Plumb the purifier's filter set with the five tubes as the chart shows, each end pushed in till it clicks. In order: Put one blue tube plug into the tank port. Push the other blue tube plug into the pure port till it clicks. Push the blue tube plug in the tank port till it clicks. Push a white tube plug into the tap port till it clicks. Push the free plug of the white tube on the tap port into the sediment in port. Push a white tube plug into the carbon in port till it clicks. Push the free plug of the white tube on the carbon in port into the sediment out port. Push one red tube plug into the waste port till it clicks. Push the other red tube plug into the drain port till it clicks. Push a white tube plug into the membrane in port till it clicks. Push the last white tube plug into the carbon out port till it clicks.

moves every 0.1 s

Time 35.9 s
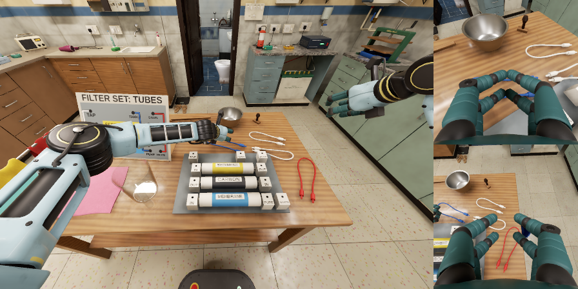C545 R593556354499574567600500501026t518479631i519521631m481521631r481480631e619566266 L507607385538562569589496454002t519511628i519493627m481491627r481508627e428550302 E500545

L457451485486483484500t500515503i500481504m500482504r500518504
L453449483482479481500t500506501i500490502m500491502r500509502
L452452483481477479500t500500501i500498501m500498500
L452458484480476478500t500498500i500501501m500501500r500499500
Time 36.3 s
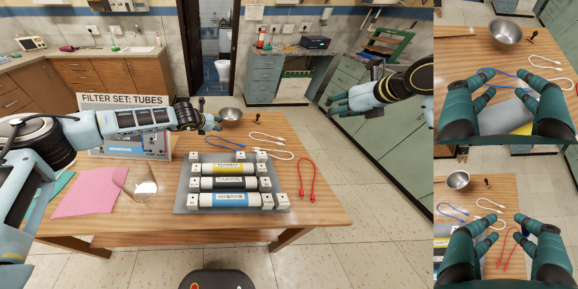C545 R594556354499574567600500501026t518479631i519521631m481521631r481480631e619566266 L493592380536566566593472477034t519525631i519475631m481475631r481525631e413542297 E500545

L453464484479476477500t500498500m500502500
L453471485479475477500t500498499i500502500m500502500r500498500
L453477485479475477500t500498500i500502500m500502500r500498500e469494478
L453482485479475478500
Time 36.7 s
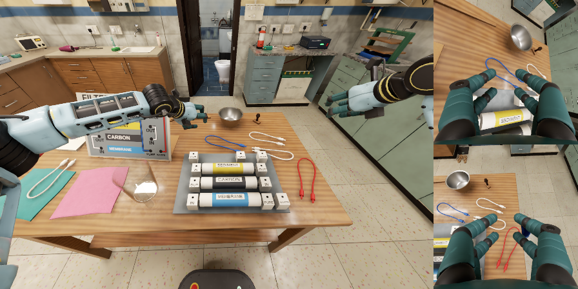C545 R594556354499574567600500501026t518479631i519521631m481521631r481480631e619566266 L478582375537571560584447512030t519523631i519477631m481477631r481523631e401540289 E500545

L455487486480477479500t500499500
L461492488483481482500t500499500i500501500m500501500r500499500
L470495491487485486500m500501500r500499500
R500499499 L482498494i500501500
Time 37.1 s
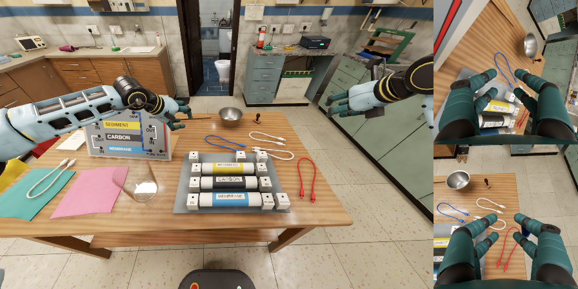C545 R594556354499574567600500501026t518479631i519521631m481521631r481480631e619566266 L465578371539574555565435541027t519521631i519478631m481478631r481522631e393540282 E500545

Lt500499500i500501500m500501500r500499500
hold
hold
hold
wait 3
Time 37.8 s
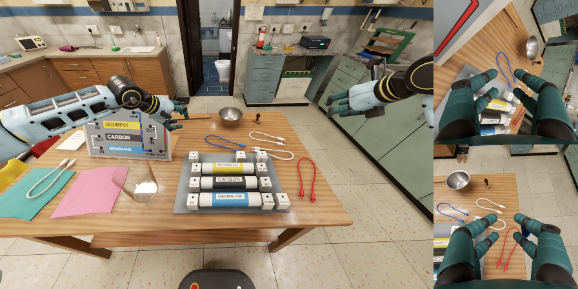C545 R594556354500574567600500501026t518479631i519521631m481521631r481480631e619566266 L463578370539574554561435545025t519521631i519479631m481479631r481521631e392540281 E500545

L500499500
hold
hold
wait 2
B500500497
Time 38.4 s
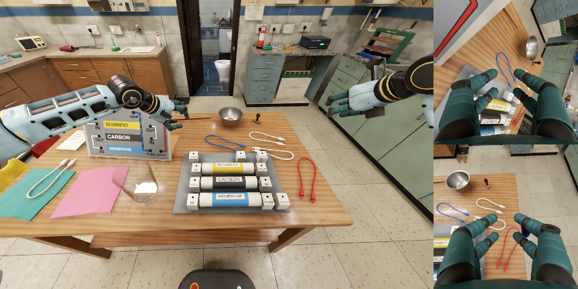C545 R594556354500574567600500501026t518479631i519521631m481521631r481480631e619566266 L463578370539574554561435545025t519521631i519479631m481479631r481521631e392540281 E500545

B499501489
B498502479
B497503469
B497504461
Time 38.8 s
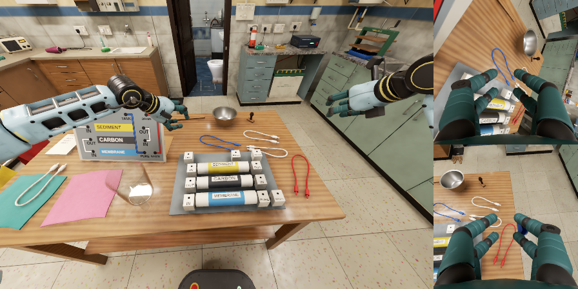C545 R594556354500574567600500501026t518479631i519521631m481521631r481480631e619566266 L463578370539574554561435545025t519521631i519479631m481479631r481521631e392540281 E500545

B497504452
B496505445
B495506438
B495506432
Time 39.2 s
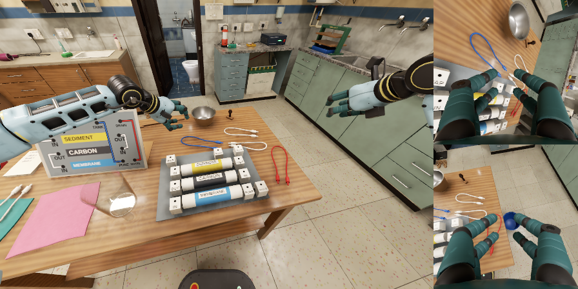C545 R594556354500574567600500501026t518479631i519521631m481521631r481480631e619566266 L463578370539574554561435545025t519521631i519479631m481479631r481521631e392540281 E500545

B495507427
B494507424
B494507421
B494508419
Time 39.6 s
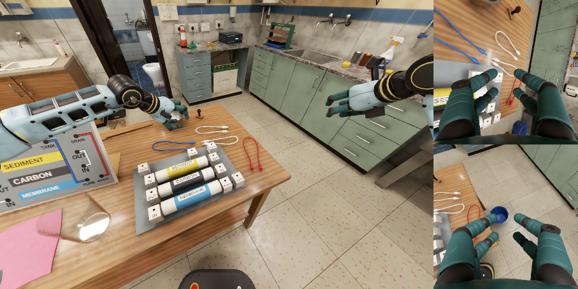C545 R594556354500574567600500501026t518479631i519521631m481521631r481480631e619566266 L463578370539574554561435545025t519521631i519479631m481479631r481521631e392540281 E500545

B494508419
B494507419
B494507422
B494507425
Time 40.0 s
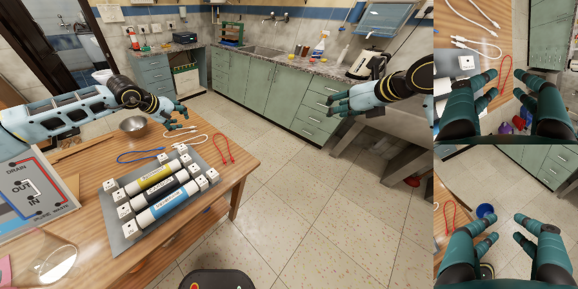C545 R594556354499574567600500501026t518479631i519521631m481521631r481480631e619566266 L463578370539574554561435545025t519521631i519479631m481479631r481521631e392540281 E500545

B495507429
B495506434
B495505441
B496505448
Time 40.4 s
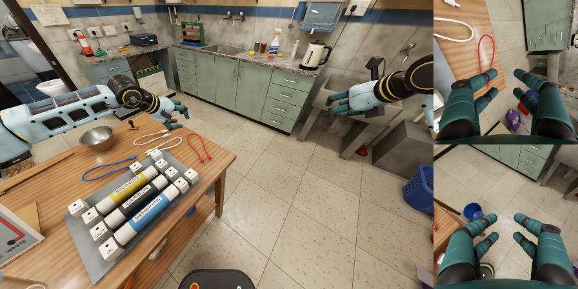C545 R594556354499574567600500501026t518479631i519521631m481521631r481480631e619566266 L463578370539574554561435545025t519521631i519479631m481479631r481521631e392540281 E500545

B496504455
B497503463
B498502473
B499502483
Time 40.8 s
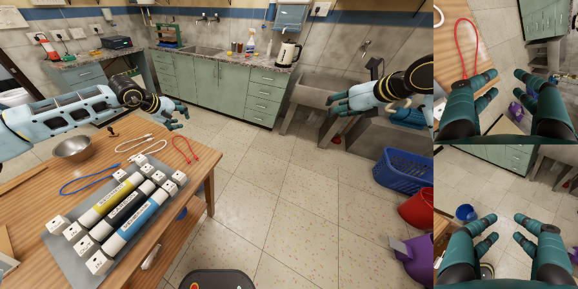C545 R594556355500574567600500501026t518479631i519521631m481521631r481480631e620566267 L463578371539574554561435545025t519521631i519479631m481479631r481521631e393540283 E500545

B499501492
hold
hold
hold
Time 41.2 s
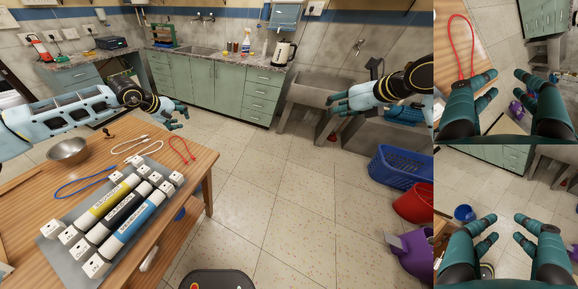C545 R594556355500574567600500501026t518479631i519521631m481521631r481480631e620566267 L463578371539574554561435545025t519521631i519479631m481479631r481521631e393540283 E500545

L501500500
hold
hold
E505498
E526492
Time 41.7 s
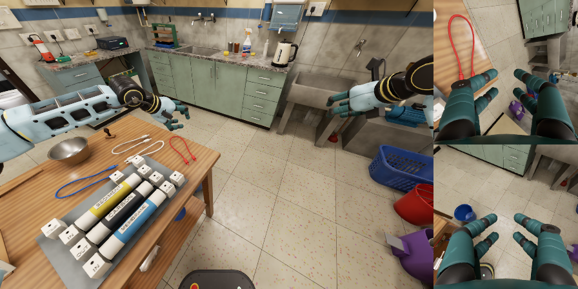C545 R596556353500574567600500500026t518479631i519521631m481521631r481480631e620566266 L465578371540574554562435544025t519521631i519479631m481479631r481521631e394540284 E501545

E558484
E590475
E609470
E610469
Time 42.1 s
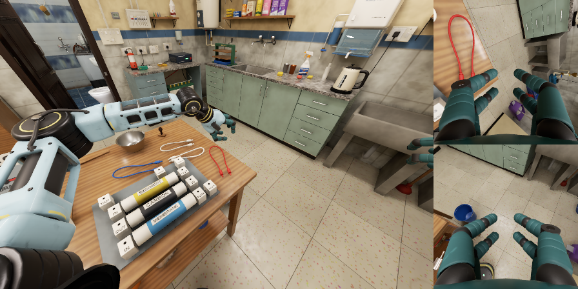C539 R633558309525574562593500463026t518479631i519521631m481521631r481480631e625568218 L518580373557574535573435519025t519521631i519479631m481479631r481521631e420542318 E522539

E591475
E557484
hold
hold
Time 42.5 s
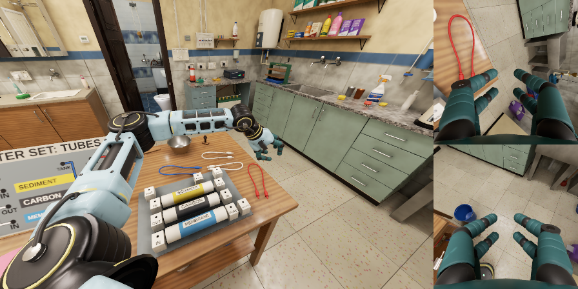C535 R649559272540574554581500441026t518479631i519521631m481521631r481480631e618570187 L554581363564574520576435500025t519521631i519479631m481479631r481521631e445544334 E537535

hold
hold
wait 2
L506501495494495499500
L508503493487489497500
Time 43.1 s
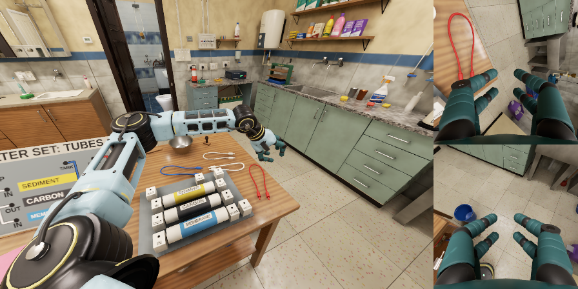C535 R649559271540574554581500441026t518479631i519521631m481521631r481480631e618570186 L555582362564574519575434503025t519521631i519479631m481479631r481521631e446544335 E537534

L497506497480483496500
L481510504475479495500
L462514512473477494500
L450518518471476494500
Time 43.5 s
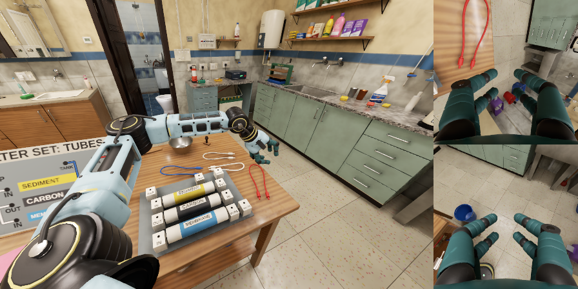C535 R649559272540574554581500441026t518479631i519521631m481521631r481480631e617570186 L548585364565575514566436539025t519521631i519479631m481479631r481521631e442546334 E537534

L443520521471476494500
L440521523472476495500
L438521523474477495500
L437521524475479496500
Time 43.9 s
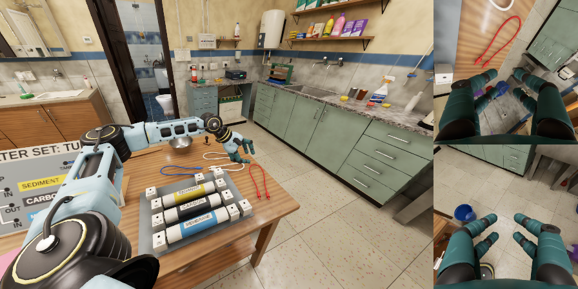C535 R649559271540574554581500441026t518479631i519521631m481521631r481480631e618570186 L528592371567573508546450573025t519521631i519479631m481479631r481521631e427551329 E537534

L437522524476480496500
L437522524477481496500
L437523524478482496500
L437522524480483496500
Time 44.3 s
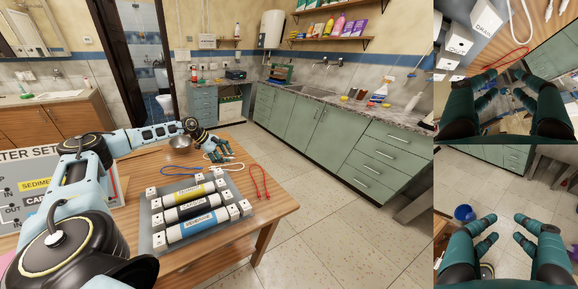C535 R649559271540574554581500441026t518479631i519521631m481521631r481480631e618570186 L507599379570571504526470592025t519521631i519479631m481479631r481521631e417554323 E537534

L437522524481484496500
L437522524483485497500
L437522524484486497500
L437523524485487498500
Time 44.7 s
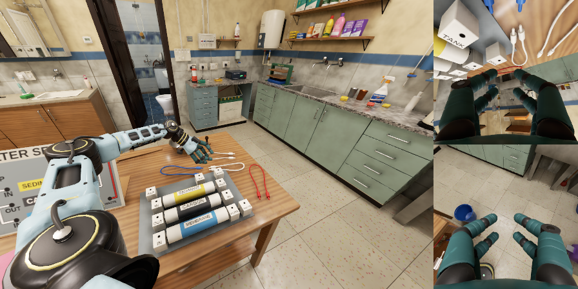C535 R650559271540574554581500441026t518479631i519521631m481521631r481480631e618570186 L486607387573568502508488599025t519521631i519479631m481479631r481521631e412555319 E537534

L439523524487489498500
L441522523490491498500
L449519520494494499500
L459514515e510504509
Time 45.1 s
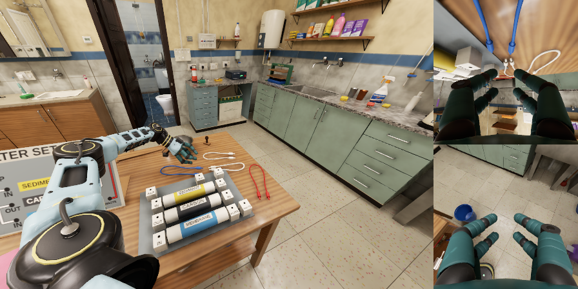C535 R650559271540574554581500441026t518479631i519521631m481521631r481480631e618570186 L466614394575566501499500600025t519521631i519479631m481479631r481521631e413557320 E537534

L475509509
hold
hold
hold
hold
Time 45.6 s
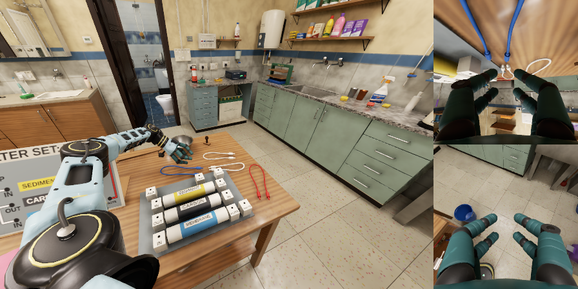C535 R650559271540574554581500441026t518479631i519521631m481521631r481480631e618570186 L462615396574567502498500600025t519521631i519479631m481479631r481521631e415558322 E537534

hold
hold
L502500499
L503500499
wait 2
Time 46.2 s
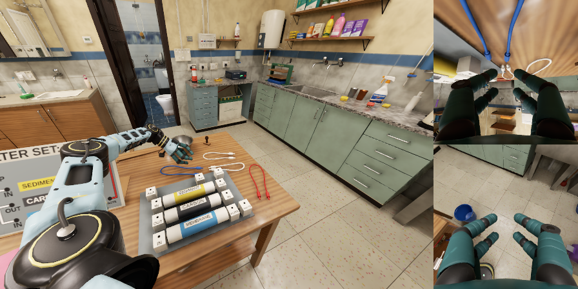C535 R650559271540574554581500441026t518479631i519521631m481521631r481480631e618570186 L462616396574567502498500600025t519521631i519479631m481479631r481521631e415558322 E537534

hold
L513507501499502500500
L525514503499505500500
L534522504499506500500
L535527504500506500500
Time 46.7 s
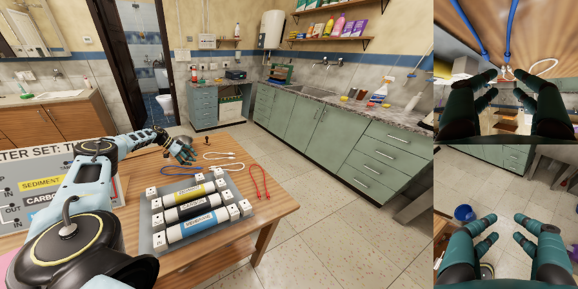C535 R650559271540574554581500441026t518479631i519521631m481521631r481480631e618570186 L468619397574567498502501600025t519521631i519479631m481479631r481521631e421560325 E537534

L528528502
L519527500
L511522499
L506518499
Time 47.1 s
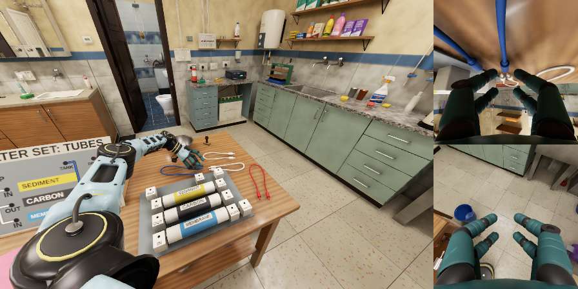C535 R650559271540574554581500441026t518479631i519521631m481521631r481480631e618570186 L476628397575566495506501600025t519521631i519479631m481479631r481521631e428565329 E537534

hold
L501505499
hold
hold
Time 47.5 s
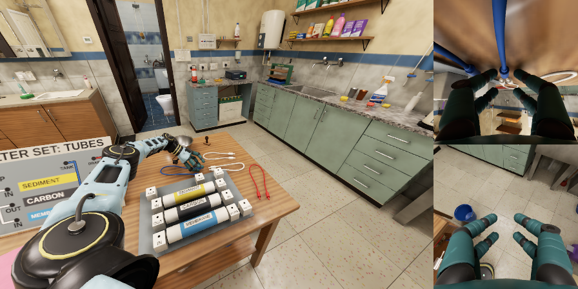C535 R650559271540574554581500441026t518479631i519521631m481521631r481480631e618570186 L476631398575566496505500600025t518520631i519479631m481479631r481521631e430566329 E537534

hold
Lt500495500i500504500m500504500r500496500
hold
Lt500495500m500504500r500496500
Lt500495500i500505500m500504500r500496500
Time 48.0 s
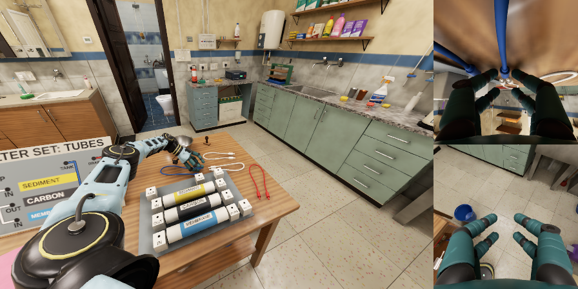C535 R649559271540574554581500441026t518479631i519521631m481521631r481480631e618570186 L476631398575567496505500600020t518516631i519480631m481483631r481518631e430566329 E537534

Lt500495500i500505500m500504500r500496500
Lt500495500i500501500m500504500r500496500
Lt500495500m500504501r500496501
Lt500495499m500504500r500496500
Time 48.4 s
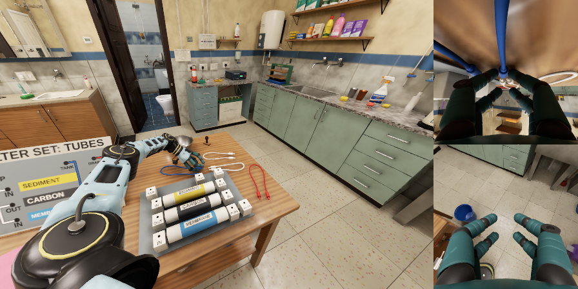C535 R649559272540574554581500441026t518479631i519521631m481521631r481480631e618570186 L476631398575567496505501600014t518510631i519481631m481487631r481513631e430566329 E537534

Lt500494500m500505500r500495500
Lt501500500m500506500r500495500
Li500501500m500505500r500495500
Lm500505500r500495500
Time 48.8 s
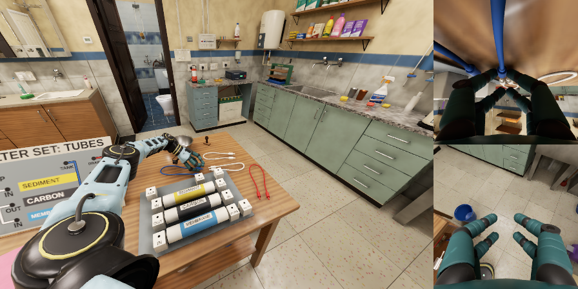C535 R649559271540574554581500441026t518479631i519521631m481521631r481480631e618570186 L476631398575567496505501600012t518508631i519480631m481493631r481508631e430566329 E537534

Lt500488495i500516494m500514493r500486493
Lt500478489i500531485m500527482r500473482
Lt500473483i500541475m500536471r500465471
hold
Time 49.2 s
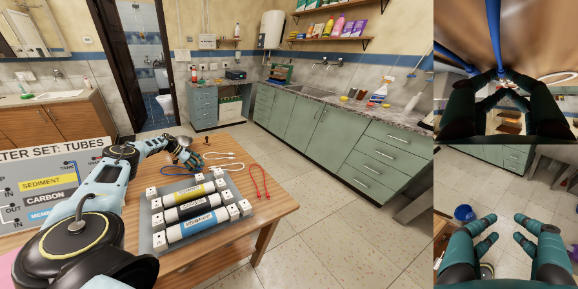C535 R649559271540574554581500441026t518479631i519521631m481521631r481480631e618570186 L476631398575567496505501600008t518505630i519481631m481495630r481505630e430566329 E537534

Li500541474
Lt500476485
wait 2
Lt500478487m500500497r500492495
Lm500492500r500486492
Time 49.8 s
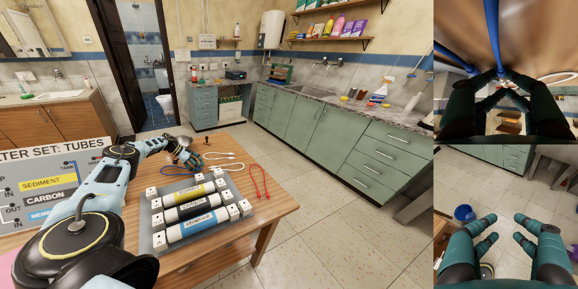C535 R649559271540574554581500441026t518479631i519521631m481521631r481480631e618570186 L476631398575567496505501600007t518504630i519481631m481494630r481505630e430566329 E537534

Lm500492500
Lm500490501r500486492
Lm500490501r500488492
Lm500490500r500491492
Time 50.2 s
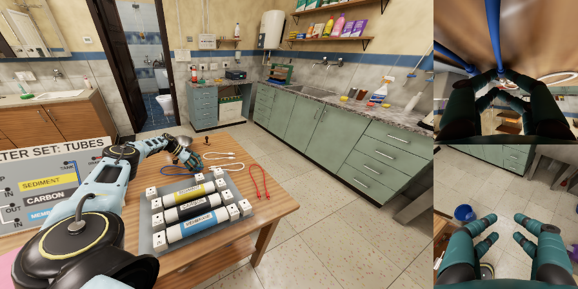C535 R649559271540574554581500441026t518479631i519521631m481521631r481480631e618570186 L476631398575567496505501600007t518505630i519481631m481480632r481491622e430566329 E537534

Lm500490500r500493494
Lm500490499r500495494
hold
hold
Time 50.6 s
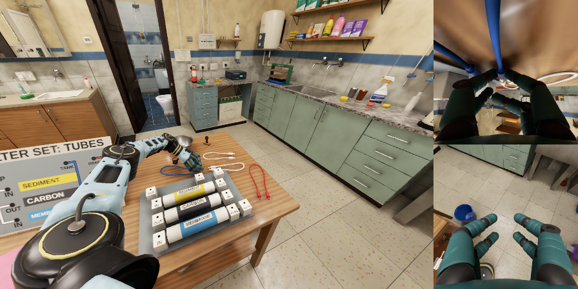C535 R649559271540574554581500441026t518479631i519521631m481521631r481480631e618570186 L476631398575567496505501600007t518505630i519481631m481469631r481484615e430566329 E537534

hold
hold
L501486500
L501469500
L501449499
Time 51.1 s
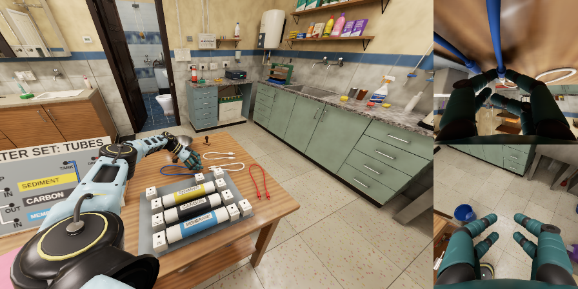C535 R649559271540574554581499441026t518479631i519521631m481521631r481480631e618570186 L476627397574567496505501600007t518505630i519481631m481467631r481483614e428564328 E537534

L500437497
L500431496500501500500
L500430496
L501430497
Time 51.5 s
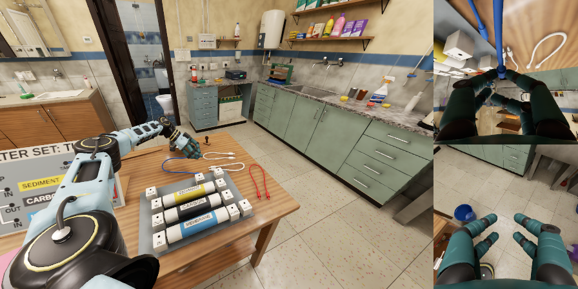C535 R650559271540574554581500441026t518479631i519521631m481521631r481480631e618570186 L476606397574567496506500600007t518505630i519481631m481467631r481483614e420556325 E537534

L501430498
L502430497
L502429497e503482501
L504429498e508478503
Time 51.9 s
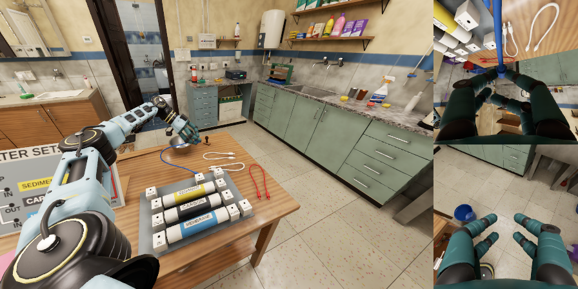C535 R650559271540574554581500441026t518479631i519521631m481521631r481480631e618570186 L476583396574567496506500600007t518505630i519481631m481467631r481483614e419551324 E537534

L505430499e513478506
L507431500
L509435501
L512445503
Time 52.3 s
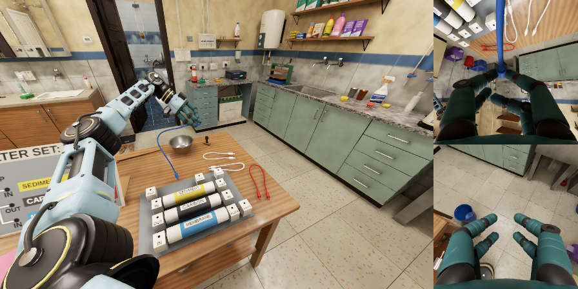C535 R650559271540574554581500441026t518479631i519521631m481521631r481480631e618570186 L478560397574567495506500600007t518505630i519481631m481467631r481483614e424543327 E537534

L514458504
L511474503
L507487501
hold
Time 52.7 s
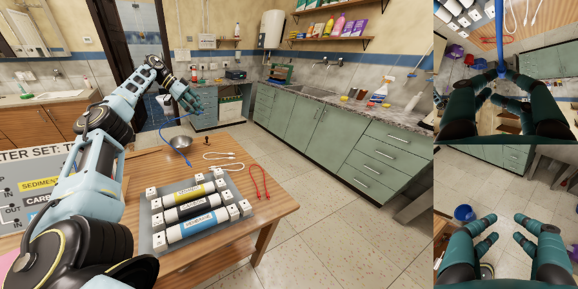C535 R650559271540574554581500441026t518479631i519521631m481521631r481480631e618570186 L481549398574567495506501600007t518505630i519481631m481467631r481483614e431538329 E537534

hold
hold
hold
hold
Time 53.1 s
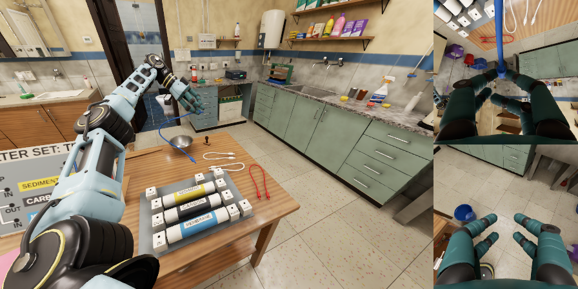C535 R650559271540574554581500441026t518479631i519521631m481521631r481480631e618570186 L481549398574567495506501600007t518505630i519481631m481467631r481483614e431538329 E537534

hold
B496502498
B488505494
B478510489
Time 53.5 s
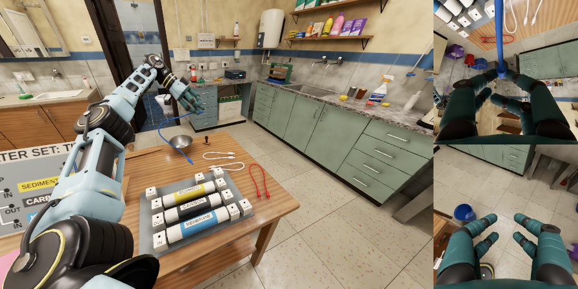C535 R649560271540575553581500441026t518479631i519521631m481521631r481480631e617570185 L481549398574567495506501600007t518505630i519481631m481467631r481483614e430538328 E537534

B468515484
B459519480
B452522476
B447525473
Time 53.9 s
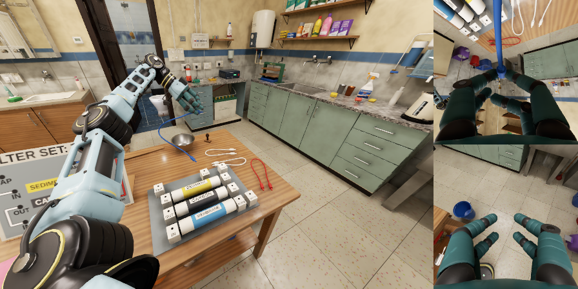C535 R649560271540574554581500441026t518479631i519521631m481521631r481480631e616570185 L480549398574567495506501600007t518505630i519481631m481467631r481483614e429538329 E537534

B443527471
B441528470
B440528470
B441528470
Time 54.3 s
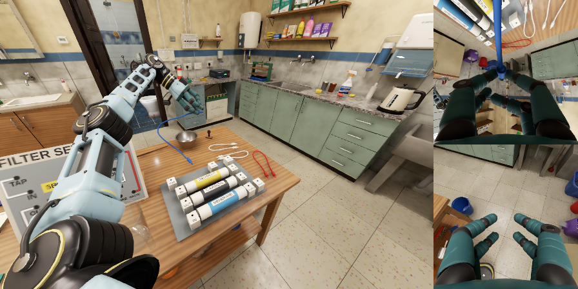C535 R649559271540574554581500441026t518479631i519521631m481521631r481480631e617570186 L480549398574567495506501600007t518505630i519481631m481467631r481483614e430538329 E537534

B444527471
B449525474
B455521478
B462517481
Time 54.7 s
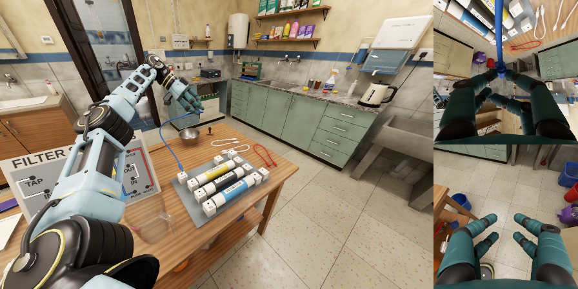C535 R649559272540574554581500441026t518479631i519521631m481521631r481480631e618570186 L481549398574567495506501600007t518505630i519481631m481467631r481483614e431538330 E537534

B471513485
B480509490
B490505495
hold
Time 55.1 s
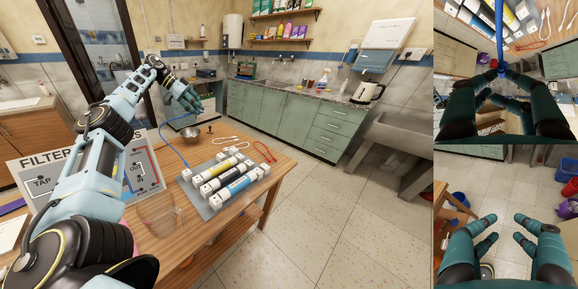C535 R649559272540574554581500441026t518479631i519521631m481521631r481480631e618570187 L481549398574567495506500600007t518505630i519481631m481467631r481483614e432538330 E537534

hold
hold
hold
hold
